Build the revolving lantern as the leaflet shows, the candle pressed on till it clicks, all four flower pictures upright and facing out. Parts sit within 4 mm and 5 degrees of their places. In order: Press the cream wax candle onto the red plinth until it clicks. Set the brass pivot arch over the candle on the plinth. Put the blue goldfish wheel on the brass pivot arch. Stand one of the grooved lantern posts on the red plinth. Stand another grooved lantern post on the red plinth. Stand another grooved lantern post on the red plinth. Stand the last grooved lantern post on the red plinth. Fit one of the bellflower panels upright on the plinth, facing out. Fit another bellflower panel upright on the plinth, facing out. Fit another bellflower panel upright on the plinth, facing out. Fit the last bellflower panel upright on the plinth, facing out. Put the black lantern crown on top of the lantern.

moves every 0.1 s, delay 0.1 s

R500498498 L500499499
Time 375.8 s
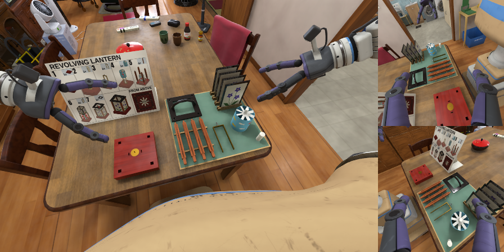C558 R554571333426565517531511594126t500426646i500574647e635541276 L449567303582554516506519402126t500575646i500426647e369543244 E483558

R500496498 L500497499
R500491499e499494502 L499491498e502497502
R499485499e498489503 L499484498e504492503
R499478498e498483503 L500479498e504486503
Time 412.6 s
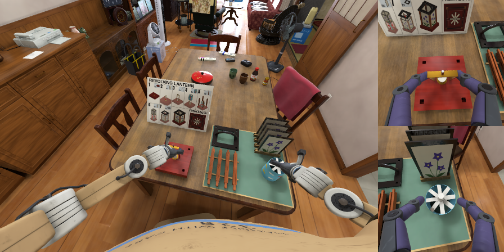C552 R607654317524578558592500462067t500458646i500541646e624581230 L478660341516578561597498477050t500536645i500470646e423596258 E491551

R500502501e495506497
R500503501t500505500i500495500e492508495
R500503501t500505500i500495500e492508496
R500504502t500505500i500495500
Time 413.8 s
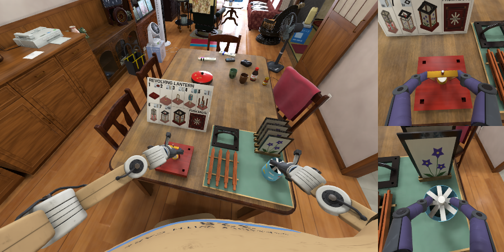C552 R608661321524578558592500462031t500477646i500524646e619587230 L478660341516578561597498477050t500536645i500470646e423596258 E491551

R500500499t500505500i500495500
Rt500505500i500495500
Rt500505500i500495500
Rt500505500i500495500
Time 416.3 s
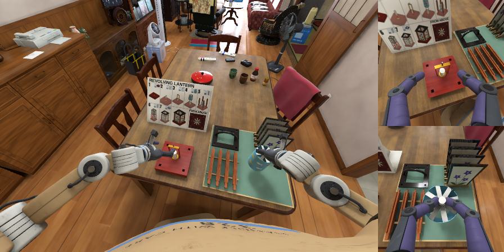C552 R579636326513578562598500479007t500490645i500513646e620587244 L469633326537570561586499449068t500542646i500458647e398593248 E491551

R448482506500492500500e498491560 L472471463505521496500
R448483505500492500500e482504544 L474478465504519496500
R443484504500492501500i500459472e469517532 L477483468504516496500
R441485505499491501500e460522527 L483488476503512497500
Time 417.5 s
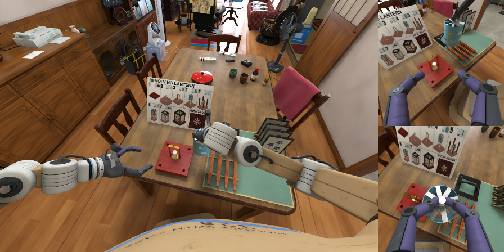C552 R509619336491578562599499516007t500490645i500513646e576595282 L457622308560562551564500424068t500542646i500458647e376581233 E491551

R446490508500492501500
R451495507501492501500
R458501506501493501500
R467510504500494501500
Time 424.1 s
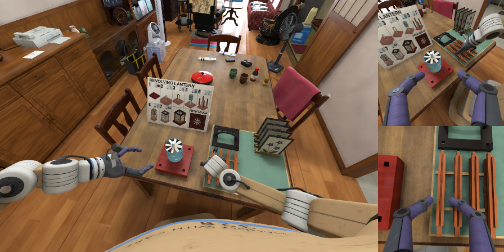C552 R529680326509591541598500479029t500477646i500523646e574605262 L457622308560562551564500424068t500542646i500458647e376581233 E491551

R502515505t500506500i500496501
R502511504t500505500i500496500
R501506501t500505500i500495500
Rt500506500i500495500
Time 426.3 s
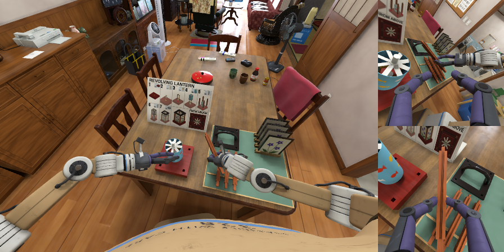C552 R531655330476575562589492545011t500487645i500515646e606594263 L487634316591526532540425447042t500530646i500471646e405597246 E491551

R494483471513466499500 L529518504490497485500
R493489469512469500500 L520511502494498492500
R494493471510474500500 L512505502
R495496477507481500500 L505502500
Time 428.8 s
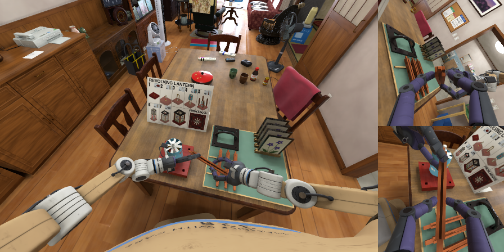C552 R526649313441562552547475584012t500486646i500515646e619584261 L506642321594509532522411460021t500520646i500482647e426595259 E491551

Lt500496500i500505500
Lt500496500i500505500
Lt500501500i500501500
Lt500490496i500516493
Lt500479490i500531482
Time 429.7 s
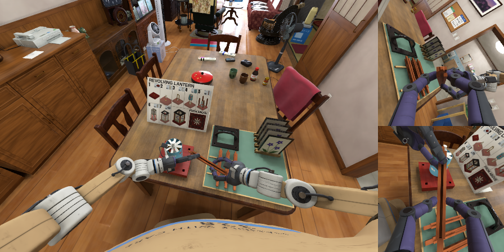C552 R526649313441562552547475584013t500486646i500515646e619584261 L506643321594510532523411460011t500515645i500488646e426595259 E491551

Rt500510496i500485494
Rt500503499i500495499
R501497498t500499500i500501500
R504494495t500497500i500503500
R507490494500501500500t500495500i500505500 L499497499
R512481497498506501500t500491500i500508500 L499494501501499502500
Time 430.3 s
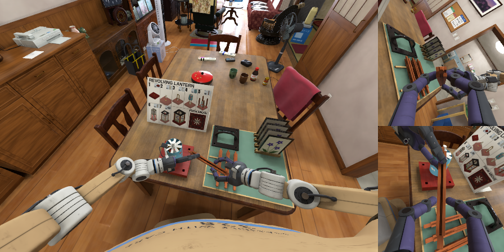C552 R528647311441562552548475584020t500482646i500518646e621582260 L506642321594510532523411460011t500515645i500488646e426595259 E491551

R517475503496511502500t500493500i500505500 L498490506502498505500
R518475514494519502500t500497500 L493482514504496510500
R518479526493526502500 L489474523506494515500e486505488
R518491531491531501500 L483469531507491520500
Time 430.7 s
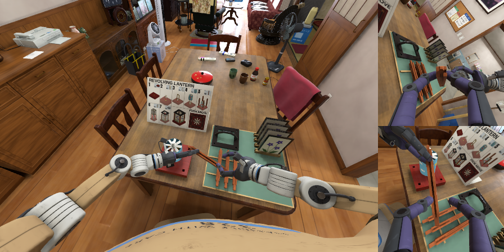C552 R536638318454565560569483571031t500476646i500523646e624579260 L504636328590521538537418457011t500515645i500488646e420597254 E491551

R518506532491533501500e481517512 L478468537507490523500e492497502
R518522529490534500500 L472469540507490524500e493491512
R516535522489533500500 L469474540507490525500e497488518
R511544514488531500500 L466480539505490525500e500486521
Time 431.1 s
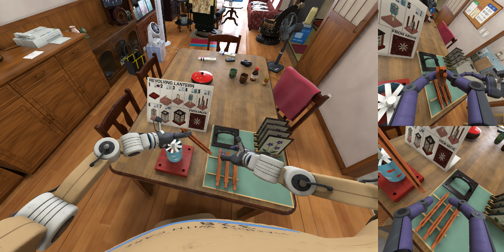C552 R545646330483574565594492533031t500476646i500523646e614587263 L492625344572545553568441457011t500515645i500488646e417595257 E491551

R506550507486530501500 L464484538504489526500e502483523
R498550498484527502500e449534488 L462493533504489526500e505485519
R491547490481524503500e442532483 L462502526503490526500e504487515
R485541484480520504500e441526486 L466513516501490525500
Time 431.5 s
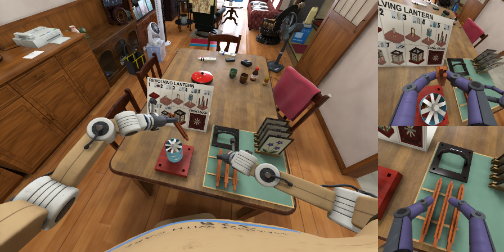C552 R546668331504588548600499495031t500476646i500523646e594601259 L476623359543564564590473467011t500515645i500488646e418589265 E491551

R482532482481515504500 L472522507500491523500
R484520485485510503500 L481527498500493518500
R488509490490506502500 L489527494500495513500
R494502495 L496521494500497507500
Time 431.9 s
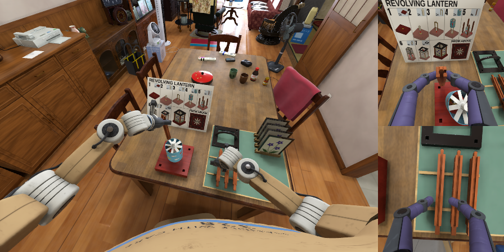C552 R540678324506596527598500479031t500476646i500523646e578606256 L467633360518572567597498477011t500515645i500488646e418588266 E491551

L499512496
L500505498
R500499499500500500500
hold
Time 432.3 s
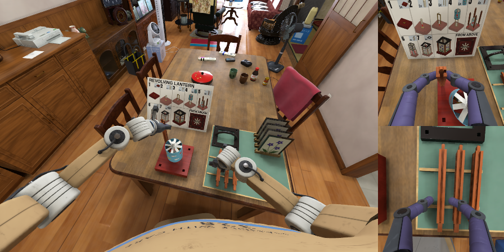C552 R539678324506597525598500478031t500476646i500523646e577606256 L466637360515572567598500478011t500515645i500488646e419589265 E491551

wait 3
R499498499
L501498498
hold
hold
L500499499
hold
L500499499
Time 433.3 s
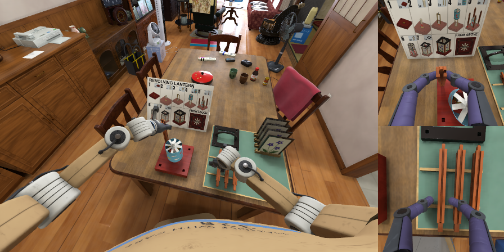C552 R539678324506597525598500478031t500476646i500523646e577606256 L467637360515572567598500478011t500515645i500488646e419589265 E491551

L500501499
L501503500
L500504499
L500503499
L499503499
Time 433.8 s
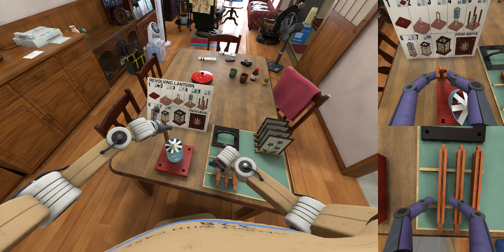C552 R539678324506597525598500478031t500476646i500523646e577606256 L467639360516572567598500478011t500515645i500488646e419589265 E491551

L500502499
L500502498
L500501498
L499501499500501500500
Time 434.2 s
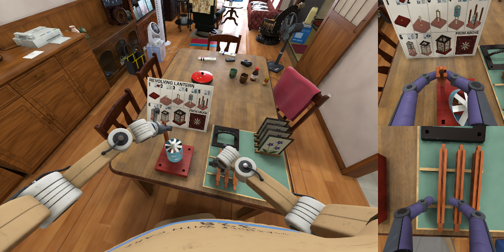C552 R539678324506597525598500478031t500476646i500523646e577606256 L467640360515572567597500478011t500515645i500488646e420589265 E491551

L499501499500502500500
L499502499
L499503499
L500503499
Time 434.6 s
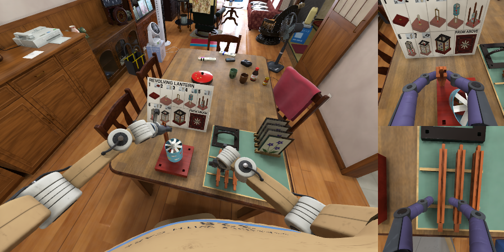C552 R539678324506597525598500478031t500476646i500523646e577606256 L467642360517572567597500476011t500515645i500488646e420589265 E491551

L500503499
L500503498
L499504498
L499504499
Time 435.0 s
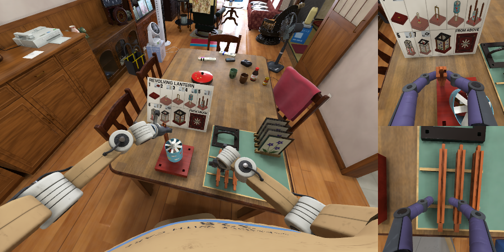C552 R539678324506597525598500478031t500476646i500523646e577606256 L467644360517572567597500476011t500515645i500488646e420590265 E491551

L500503499
L500503499
L500503498
hold
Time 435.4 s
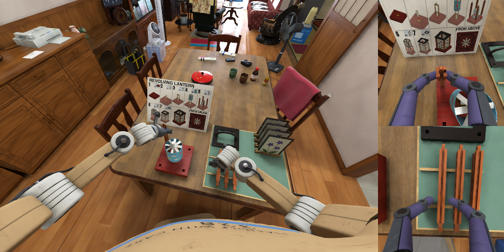C552 R539678324506597525598500478031t500476646i500523646e577606256 L467646360517572567597500476011t500515645i500488646e421590265 E491551

hold
hold
R500507501t500505500i500496500
R501514503
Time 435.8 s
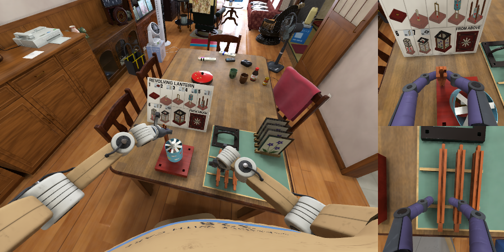C552 R539680324506597525598500478029t500478646i500523646e576606257 L467646360517572567597500476011t500515645i500488646e421590265 E491551

R501515503t500505500i500496500
R501512502t500505500i500496500
Rt500505500i500496500
R500501499t500505500i500496500
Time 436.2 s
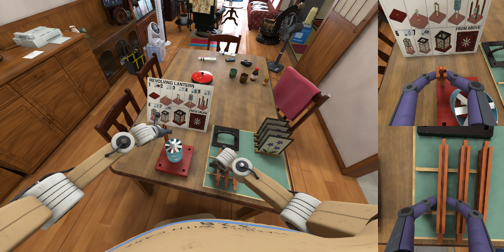C552 R540685326506597525598500478017t500484646i500518646e574606259 L467646360517572567597500476011t500515645i500488646e421590265 E491551

Rt500501500i500500501
Rt500511495i500484493
Rt500521489i500468483
Rt500528483i500459473
Ri500460475
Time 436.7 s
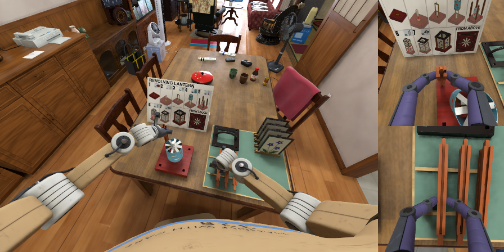C552 R540685326506597525598500478012t500487645i500515646e574606259 L467646360517572567597500476011t500515645i500488646e421590265 E491551

R500498499t500527484i500460474
hold
hold
R500494500 Lt500479490i500531482
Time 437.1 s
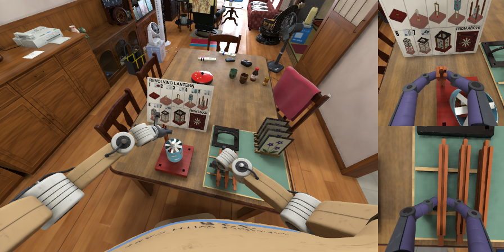C552 R540685326506597525598500478011t500488645i500516646e574606259 L467646360517572567597500476011t500515645i500488646e421590265 E491551

R500488500500499499500 Lt500493497i500512495
R499479503503498498500 Lt500501500i500499500
R497471508506496497500 Lt500503500i500497500
R494462514510492496500 Lt500504500i500496500
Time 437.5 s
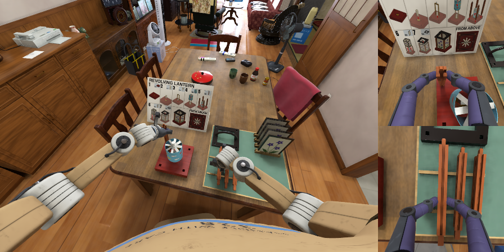C552 R539677327507595530598499481011t500488645i500516646e577605259 L467646360517572567597500476016t500517645i500485646e421590265 E491551

R490457519513489494500e521490523 L500497498t500515501i500484500
R485457523517487493500 L499493497e496498501
R480457527520485493500 L498490495501499500500t500508500i500489500e493499500
R475461528521484494500e506476542 L497482493502496500500t500501500i500496500e492501497
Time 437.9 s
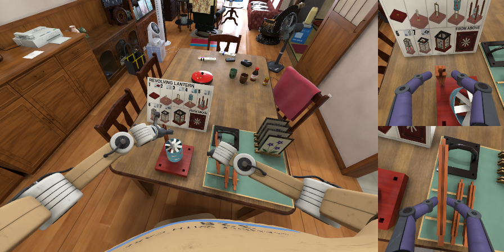C552 R533659338508585553600492499011t500488645i500516646e586598272 L466644359516572567597500477044t500531646i500471646e419590264 E491551

R471462528522484495500e498474544 L497473491503492499500
R468465526522484497500e491472542 L497462491505487498500
R466467526522484498500e484472539 L500454491506483497500
R463469525522483499500 L504448493507479495500
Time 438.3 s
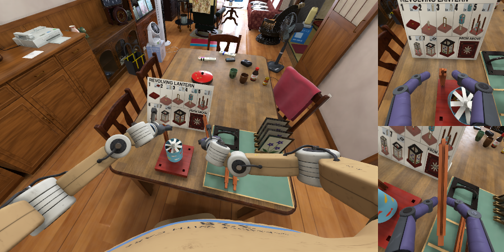C552 R519644351496563578597484518011t500488645i500516646e583586291 L465629356506567574600498494044t500530646i500470646e416591262 E491551

R461472522522483500500 L508446496507477492500
R459472521523484501500 L513445497504476489500
R458474518523484503500e469494508 L517449499501477488500
R456475512522483505500e470502499 L518454503498479487500
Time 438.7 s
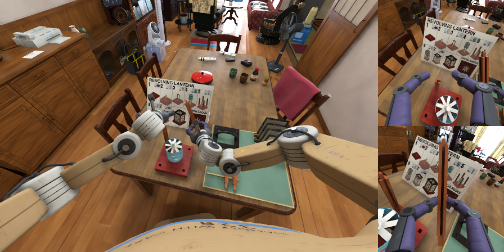C552 R502631361475534591591476534011t500488645i500515646e571581297 L470607355491563577595483526044t500530646i500470646e422584271 E491551

R458479505520484505500e472511490 L516464505495483488500
R465485498518487505500e475515485 L512475505493488490500
R472490493514489505500e479516483 L508485504493492493500
R480494492510492504500 L504493504496495496500
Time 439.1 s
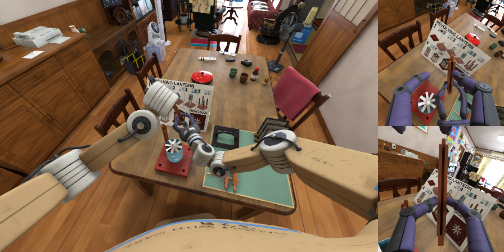C552 R485624362455508589585473545011t500488645i500515646e560586292 L475597357487572568585472545044t500530646i500470646e435578276 E491551

R489497493506496502500 L502499503499498499500
R495498495503498501500
hold
hold
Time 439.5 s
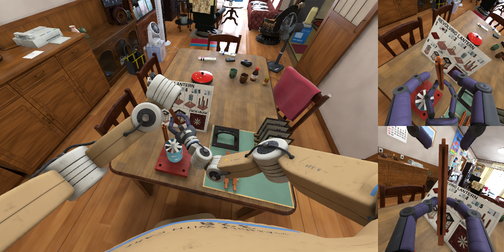C552 R482623360452502587584472547011t500488645i500515646e557588290 L476597358486573567584472547044t500530646i500470646e437578276 E491551

hold
L498503504499500499500t500496500i500504500
Rt500526485i500459473 L498508508498500498500
L498510510t500496500i500504500
L498510510t500496500i500504500
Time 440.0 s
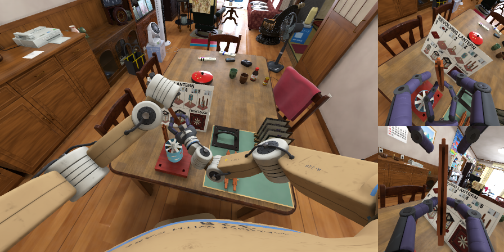C552 R482623360452502587584472547011t500488645i500515646e558588290 L475600361488574566583472548037t500527646i500473646e439578276 E491551

L498508508t500496500i500504500
L499505505t500496500i500504500
Lt500496500i500504500
L499500499t500496500i500504500
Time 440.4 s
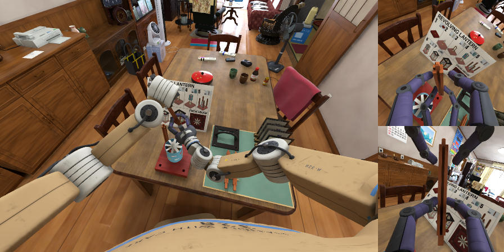C552 R482623360452502587584472547011t500488645i500515646e558588289 L475604365487574566583472548028t500522646i500478646e441578275 E491551

Lt500496500i500504500
Lt500496500i500504500
Lt500496500i500504500
Lt500496500i500499500
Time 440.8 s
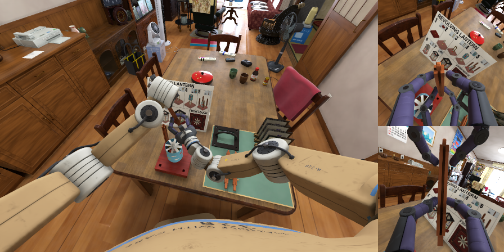C552 R483623360452502588584472547011t500488645i500515646e558588289 L474604365488574566583472547019t500517646i500481646e440578275 E491551

Lt500496500
Lt500496500
Lt500496500
Lt500496498i500509497
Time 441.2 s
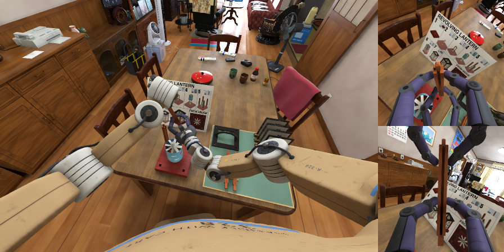C552 R482623360452502587584472547011t500488645i500515646e558588289 L474604365488574566583472547016t500512646i500479647e440578275 E491551

Lt500486493i500526489
Lt500476485i500539478
Lt500473483i500541475
Li500540476
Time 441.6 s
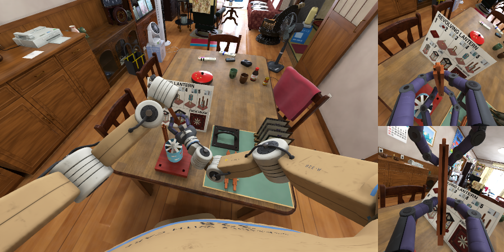C552 R482623360452502587584472547011t500488645i500515646e557588289 L474604365488574566583472547011t500510645i500482645e440578275 E491551

hold
hold
R501498498t500514494i500477489
R501498497t500500499i500499500
R503498494t500498500i500502500
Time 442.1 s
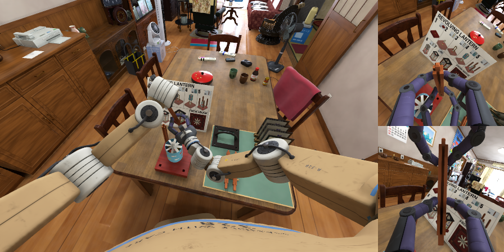C552 R483623360452502588584472547013t500486645i500516646e558588290 L474604365488574566583472548011t500510644i500482645e440578275 E491551

R505499490499500500500t500497500i500504500
R509499486497502500500t500492500i500507500
R512498484494504501500t500491500i500507500
R517499482489506501500t500493501i500504501
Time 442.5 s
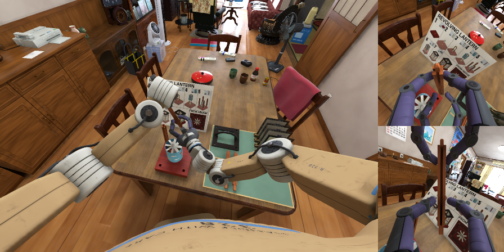C552 R486624355454506589585475546028t500478645i500523646e562588290 L474604365488574566583472547011t500510644i500482645e440578275 E491551

R521501481485509502500t500497501e518496506 L500498498500501501500
R523504482480512502500e515496505 L505500496501503502500
R525509483476514502500e515498502 L511503493502507504500
R528514482475516503500e516500499 L522510487504513507500
